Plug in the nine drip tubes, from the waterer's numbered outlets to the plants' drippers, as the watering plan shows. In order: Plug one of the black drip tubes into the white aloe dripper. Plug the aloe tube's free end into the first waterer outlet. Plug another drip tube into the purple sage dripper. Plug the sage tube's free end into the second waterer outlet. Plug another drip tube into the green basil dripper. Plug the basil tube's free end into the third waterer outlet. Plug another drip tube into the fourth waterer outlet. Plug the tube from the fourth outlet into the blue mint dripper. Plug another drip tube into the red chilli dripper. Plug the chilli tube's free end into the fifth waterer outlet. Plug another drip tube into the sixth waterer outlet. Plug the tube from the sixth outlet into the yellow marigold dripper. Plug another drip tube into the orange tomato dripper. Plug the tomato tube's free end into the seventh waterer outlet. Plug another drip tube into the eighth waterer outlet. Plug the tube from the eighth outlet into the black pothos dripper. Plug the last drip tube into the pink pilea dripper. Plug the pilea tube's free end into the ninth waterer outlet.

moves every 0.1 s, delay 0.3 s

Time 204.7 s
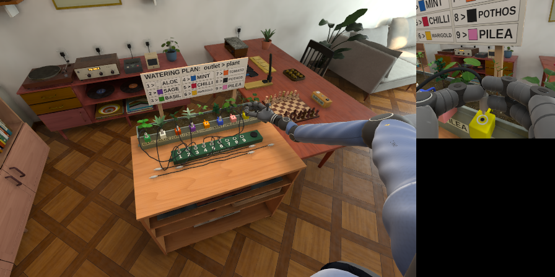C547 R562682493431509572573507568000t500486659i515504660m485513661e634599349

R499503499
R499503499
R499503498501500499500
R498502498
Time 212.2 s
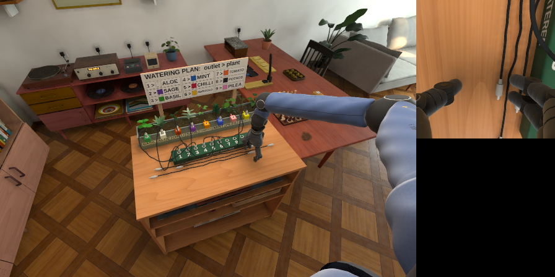C547 R564716426502600502470499595076t500450676i515548678m485549678e632587354

R499500500
R498505500
R498510499
R499510499
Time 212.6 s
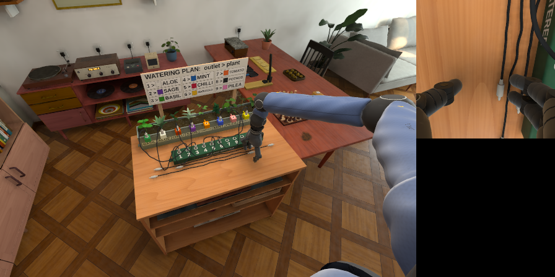C547 R564716427503600501471500596076t500450676i515548678m485549678e631587355

R499507499t500504497i500496496m500496497
R499505498t500509490i500488484m500488485
R500505498t500513485i500487483m500487484
R500504499t500512486i500489487m500488486
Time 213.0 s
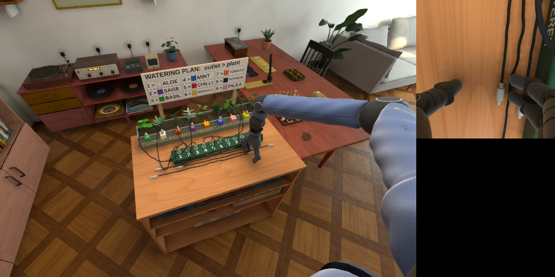C547 R563720427503600501471500596076t500450676i515548678m485549678e630589355

R500504499t500509491i500490495m500490494
R500504498i500490499m500490498
R500504498t500503499i500495500m500494500
R499503498t500504500i500495500m500495500
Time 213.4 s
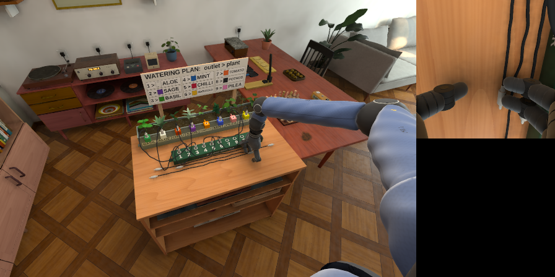C547 R563723427503600501470500596048t500463662i515534661m485534662e629591355

R500504498t500505501i500496500m500497501
R500504497t500507500
Rt500504499i500498499m500501502
R500502497t500508496i500494497m500498500
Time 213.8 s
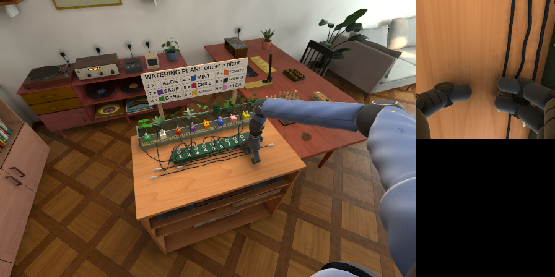C546 R564725427503600501471500596033t500470658i515526660m485524659e629592355

Rt500511495i500491496m500495499
Rt500509497i500493497m500496500
R500500497t500497503i500503502m500506504
Rt500493504i500506503m500509506
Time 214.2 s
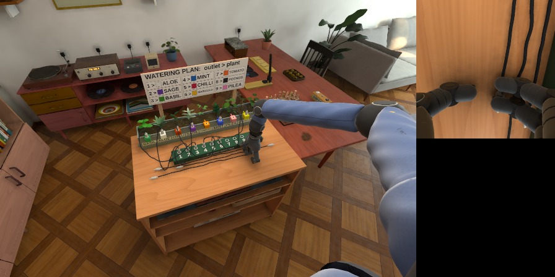C546 R564725427503600502471499596021t500476657i515521659m485519657e629592355

R500500497m500511506
Rm500510506
hold
R500502498m500509506
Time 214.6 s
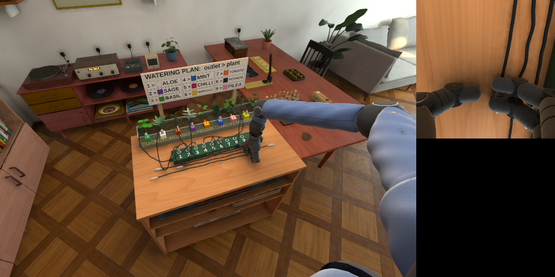C547 R564725426503600502471499596016t500480657i515519659m485517657e629592355

hold
Rm500508506
hold
hold
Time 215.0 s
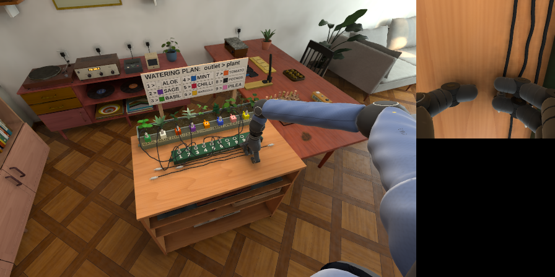C546 R564725426503600502471499596022t500477658i515521660m485521658e630592355

R500500498m500508506
R500498498
R499494500e497496503
R498492502500500500500
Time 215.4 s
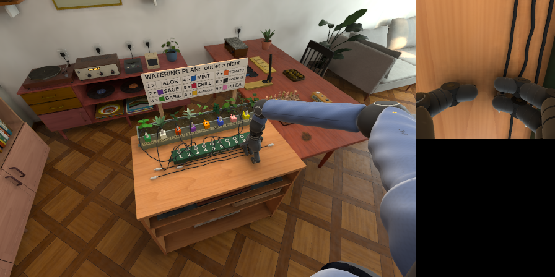C546 R564725426503600502471499596022t500477658i515521660m485521659e630592355

R497492506501499501500m500503502
R496493508503499501500m500496497
R496494510503499501500m500494496
R495496509503498501500m500494496
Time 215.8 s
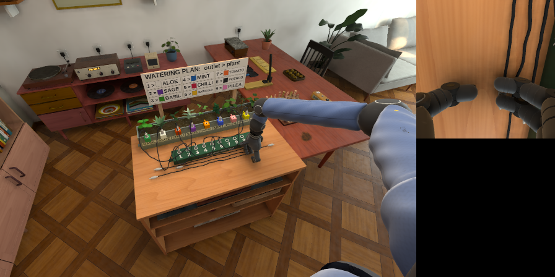C547 R564723426503600502471499596025t500477658i515521660m485528664e630590355

R496498507
R497498504502499500500
hold
R500498500
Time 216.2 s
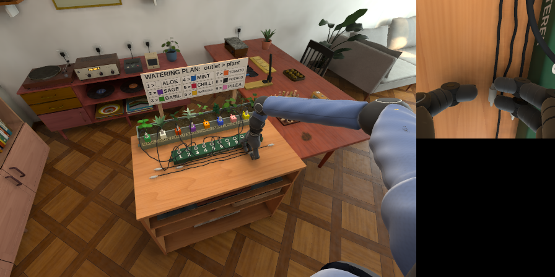C547 R562721431501600506469495595023t500477658i515521660m485523661e630590355

hold
hold
R499502500501501501500
R499506501
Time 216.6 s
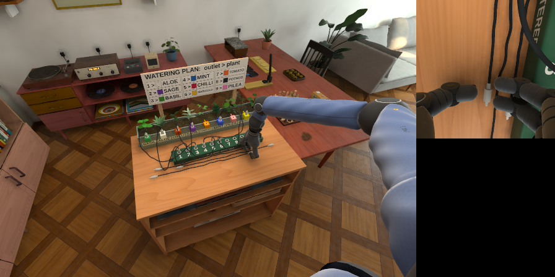C547 R562721432501600507468493594022t500477658i515521660m485522660e630590355

R499510500502501501500
R499510500502502502500
R500508499502502502500
R500505499
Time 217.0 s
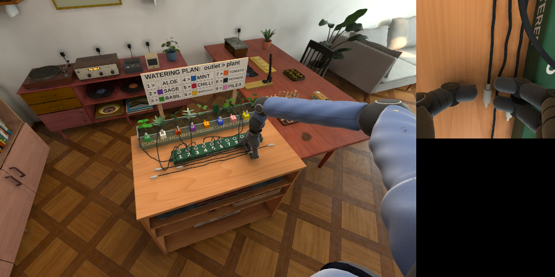C547 R562723433500600508469492595022t500477658i515521660m485522660e630591355

R499502498
R499500497499500499500
R501500494498500499500
R502499491497500499500
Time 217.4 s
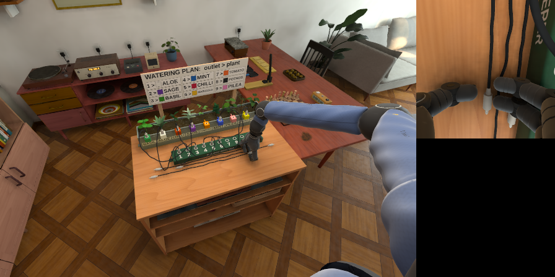C546 R562727433498599511471489595022t500477658i515520660m485522660e631593353

R503499489497500499500
R503500489497500499500e496500503
R503500490497500499500e496500503
R502500492e497500502
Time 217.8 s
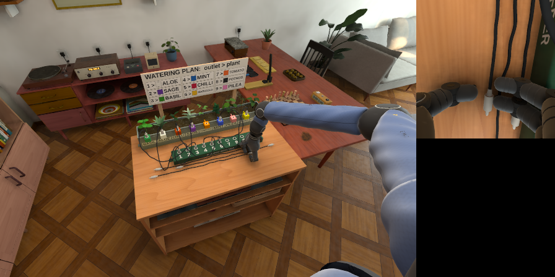C547 R562727431499600509471492595022t500477658i515522660m485522660e631594353

Rm500499499
R500500496
Rm500498499
Rm500499500
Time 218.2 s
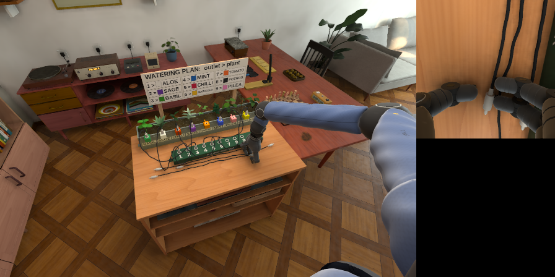C547 R564727428500600505471495595023t500477658i515522660m485523660e631593353

hold
Ri500499501m500499501
hold
hold
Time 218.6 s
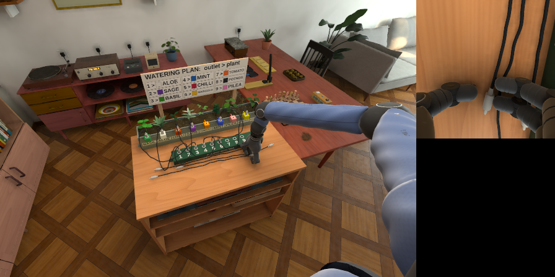C547 R564727428500600505471495595023t500477658i515522660m485522659e631593353

hold
hold
Ri500499500
Ri500498500
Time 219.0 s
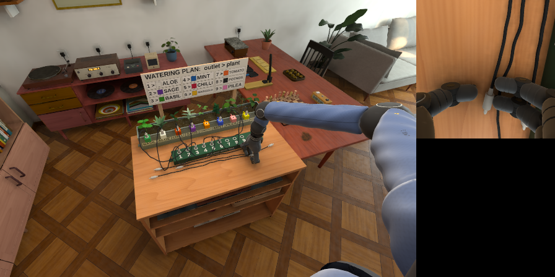C547 R564727428500600505471495595022t500477658i515522660m485521660e631592353

R500501498
R499501499500502499500
R497501500501504499500t500504500i500495500m500495500
R497501501501504499500t500505500i500495500m500495500
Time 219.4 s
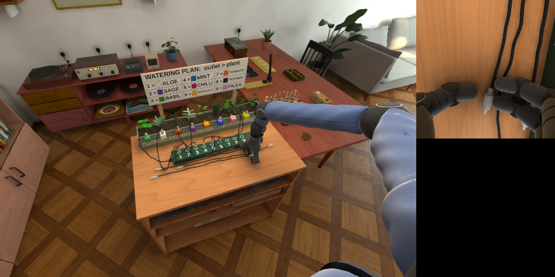C547 R564727428500600505471495595022t500477658i515522660m485521660e631592353

R498501501501503499500i500495500m500495500
R498501499t500504500i500496501m500495500
R499501498t500503500i500496501m500495500
Rt500503500i500496501m500495500
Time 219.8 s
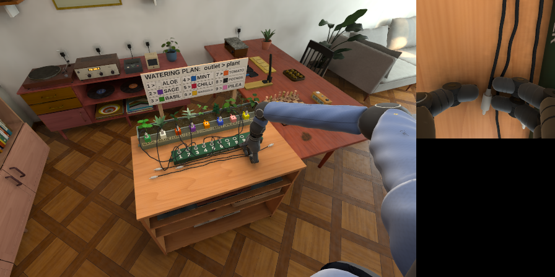C546 R563727429501600507475494597016t500480658i515518660m485518660e631593354

Rt500504500i500501500m500495500
Rt500504500m500495500
Rt500502498i500497499m500497498
Rt500507495i500492497m500492496
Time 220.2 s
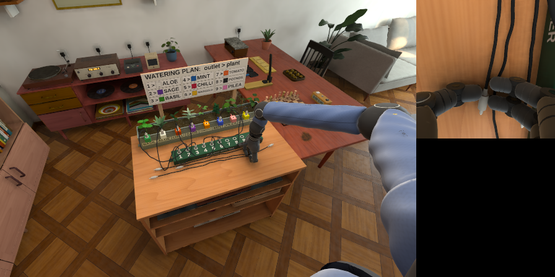C546 R563727429501600507476493597008t500484659i515515660m485514660e630593354

Rt500512491i500488495m500488493
Rt500514491i500488495m500487494
hold
Rm500487495
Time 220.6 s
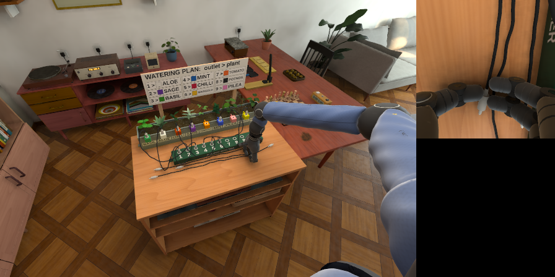C546 R563727429501600507476493597005t500486658i515513659m485513660e630593354

Rt500514491i500493497
R499497498i500492497
R499494498m500486494
R499489498
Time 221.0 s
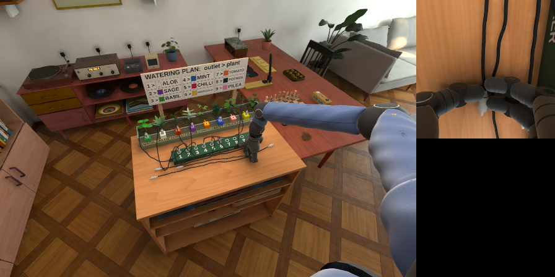C547 R563728429501600507476493597000t500487658i515507657m485512659e630593354

R499485499t500515490i500492496m500486494
R499488499
hold
hold
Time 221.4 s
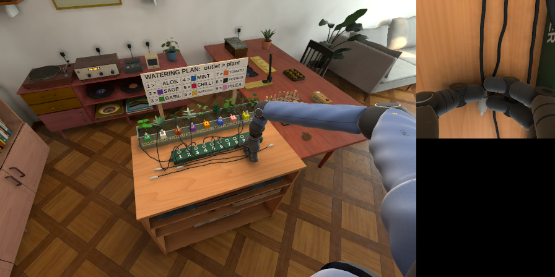C547 R563726428501600507476494597000t500487659i515506658m485511659e631593353

hold
hold
R500494495501500500500
R501489490503500501500
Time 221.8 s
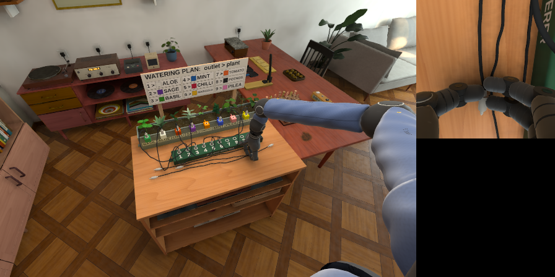C547 R563723429501600507476494597000t500487659i515506658m485511660e631591354

R502482481505500503500
R504478472506500505500
R507479462506499505500e542490469
R509484454506499505500e544490464
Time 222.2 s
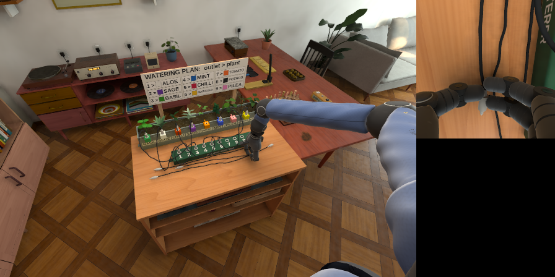C547 R563721426501600510476491597000t500487659i515506658m485511660e635591352

R510490450506499505500e543493460
R512495449505500505500e542494457
R516497451505500505500
R521498453506499505500
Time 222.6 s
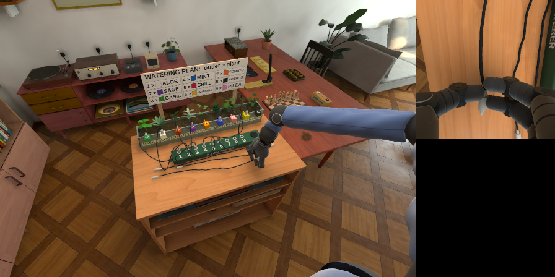C546 R566713410494598519476480595000t500487659i515506658m485511660e652586339

R529496458506499505500
R536494465506499506500
R542492474506500506500
R546491481506500505500
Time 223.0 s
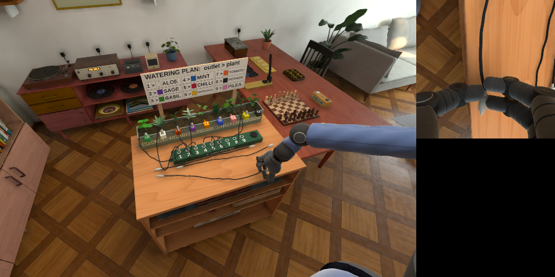C546 R574712390488595528477470593000t500487659i515506658m485511660e669583320

R548491487506499505500
R548491491507499505500
R544491492507499505500
R539492493506500505500
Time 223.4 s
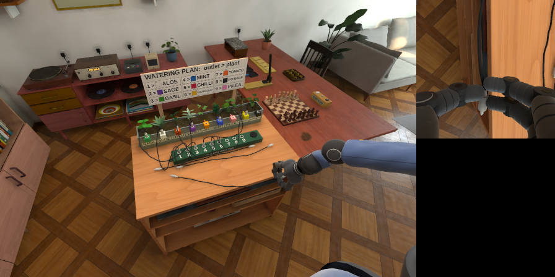C546 R592709381481591536479461590000t500487659i515506658m485511660e684575297

R528493496505500504500
R516496497
R506498498502500501500
hold
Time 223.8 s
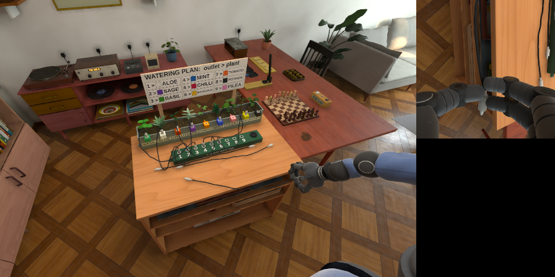C546 R610706379475586543481452586000t500487659i515506658m485511660e691565279

hold
hold
hold
hold
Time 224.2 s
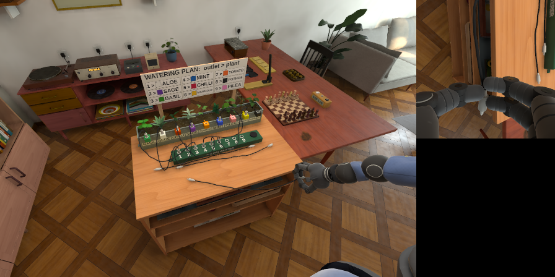C546 R613705378473585545482449584000t500487659i515506658m485511660e692563275

hold
R499499499
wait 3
R497496502500501502500
R495493506501503503500
R492487513502505505500
R488482520503506507500
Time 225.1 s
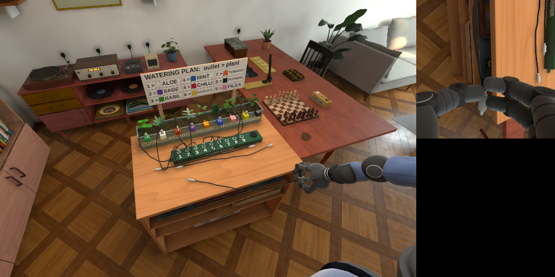C546 R613705378473585545482449584000t500487659i515506658m485511660e692563275

R483475528504506509500
R480470534503507509500
R478468536503507509500
R477468537503506509500e496502515
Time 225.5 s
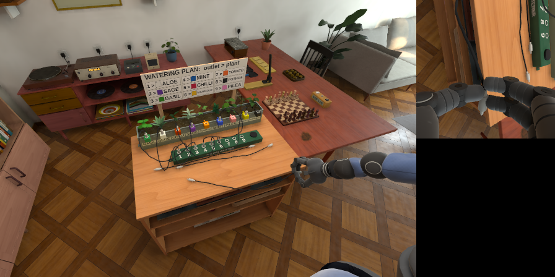C546 R609700386469581550493446584000t500487659i515506658m485511660e692563276

R477469537503506509500
R475468538503507509500
R472471535503506509500
R470472534503506509500
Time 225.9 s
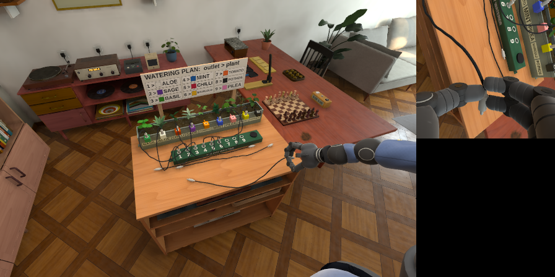C546 R600687401464575556508443581000t500487659i515506658m485511660e691564280

R467474533503506510500
R465475531503506510500
R462477529503505510500
R459478529503505510500e487511527
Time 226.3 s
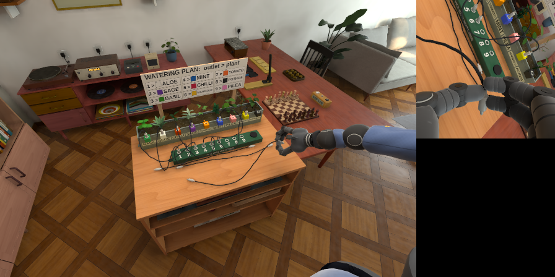C546 R588675417460567562524442578000t500487659i515506658m485511660e688567289

R458481527502505510500
R457482526502505510500
R455483524502505510500
R455484523502504511500
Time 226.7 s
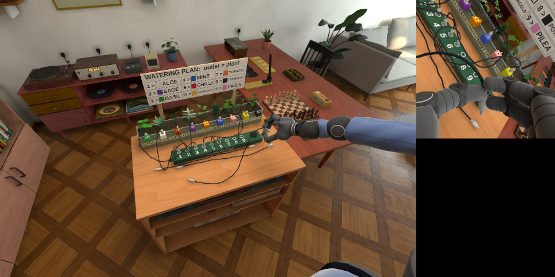C546 R572666430455559567538444574000t500487659i515506658m485511660e683572299

R454486522502504511500e480517528
R453487522502504510500e478517529
R452488521502504510500e476520528
R452489522502504511500e474522527
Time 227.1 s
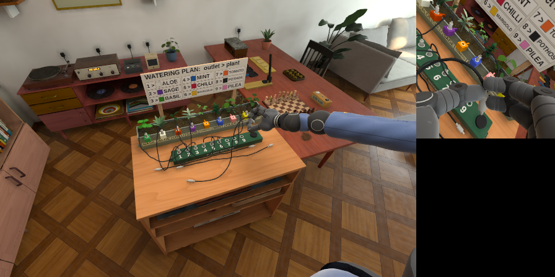C546 R553659441451550571551450570000t500487659i515506658m485511660e676579311

R452492521502504511500e472523527
R451494521502503511500e469525527
R451499521502503511500e467527526
R452505520502503511500e464531524
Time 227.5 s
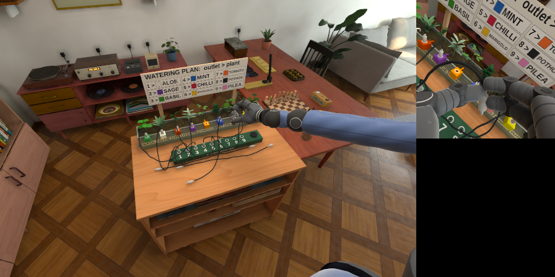C546 R533655451448541575562458566000t500487659i515506658m485511660e666587323

R455517516502503511500e463536519
R460528513501503512500e462540515
R469536510501502512500e465541508
R478539509502502511500e468540503
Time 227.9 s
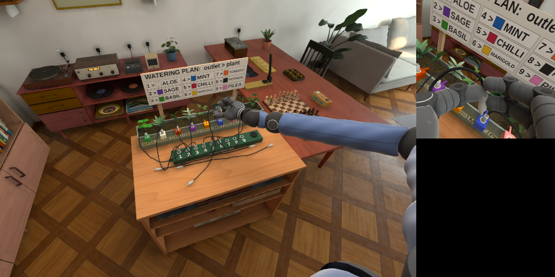C546 R513656460445531578571467563000t500487659i515506658m485511660e652597335

R485537509502502511500e471537500
R489532509501502511500e472535499
R492525509501502511500e475530498
R493518508501501511500
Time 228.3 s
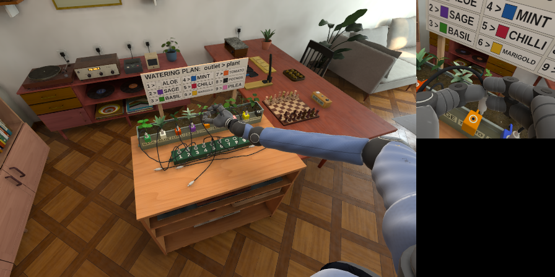C547 R501671465443521580577479560000t500487659i515506658m485511660e637613339

R495511505501501508500
R497506503501501505500
R497502500
hold
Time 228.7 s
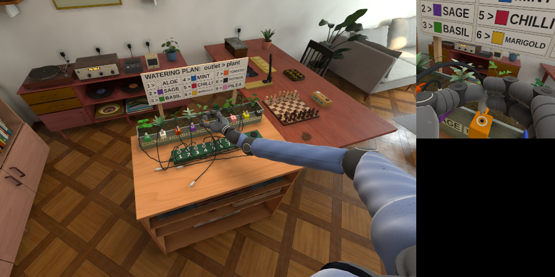C547 R497680470442511581580492559000t500487659i515506658m485511660e627625338

hold
hold
hold
hold
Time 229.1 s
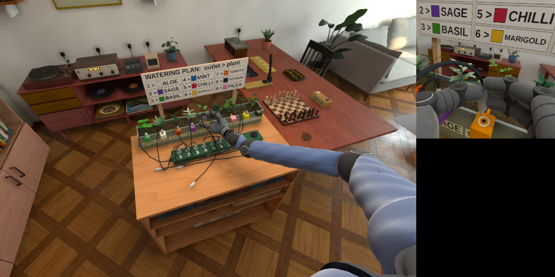C546 R497682470442509581581494558000t500487659i515506658m485511660e624629338

hold
hold
R502499499
R504499499
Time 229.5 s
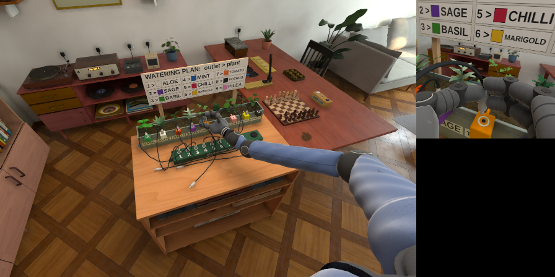C546 R497682470442509581581493558000t500487659i515506658m485511660e624629338

R504501499
R501502499
R499503499
R499503499
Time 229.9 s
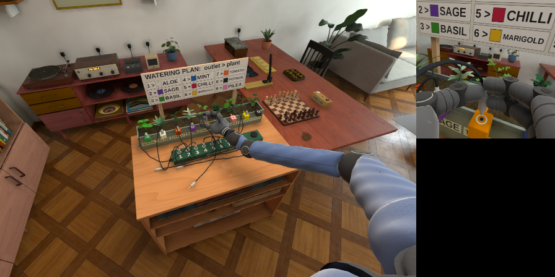C546 R498682471442509581581493558000t500487659i515506658m485511660e625629337

R499503499
R499503499
R499503498
R500504498
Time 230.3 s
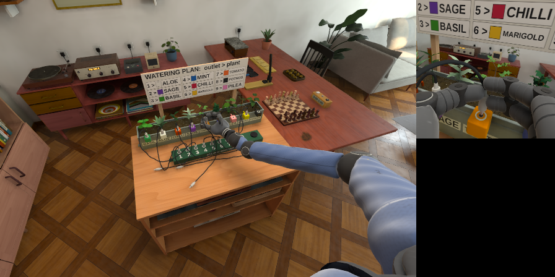C546 R498684471442509581581493558000t500487659i515506658m485511660e624630337

R500505499
R500507499e495502502
R499508498t500516489i500492495m500485493
R499508498
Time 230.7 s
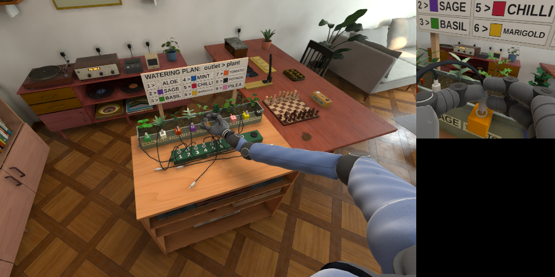C546 R498686471442508581581493558000t500487659i515506658m485511660e624631337

R499508498499500500500
R499505499
R500505498
hold
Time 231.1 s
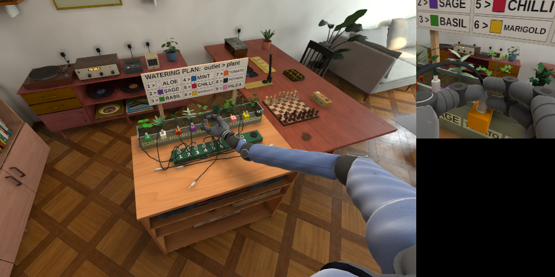C546 R498688471442508581581494558000t500487659i515505658m485511660e622631337

hold
R500502498t500514490i500494496m500487493
R500500497t500505495i500503500m500497497
R503498493t500494499i500513502m500507500
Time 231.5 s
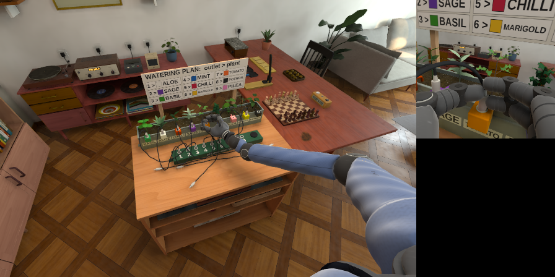C546 R498688471442508581581494558000t500487659i515505658m485511660e622632338

R508496489500500499500t500490501i500515502m500511500
R520491485500499496500t500490501i500515503m500511501
R531484485499499492500t500494500i500507501m500507501e535473494
R537476485498498487500t500498499m500502500e544458496
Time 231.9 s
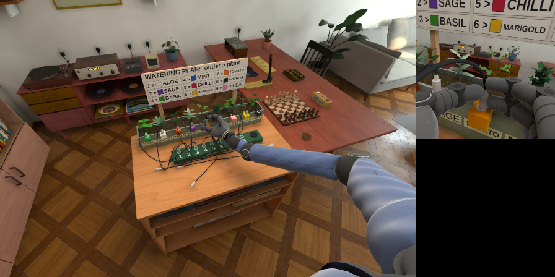C547 R499688469442509581581494558007t500483659i515512659m485513659e623631336

R538470484497497483500t500501499e547450495
R531467475496495481500e546449492
R520468463496494480500e541450491
R506478453496494480500e530461492
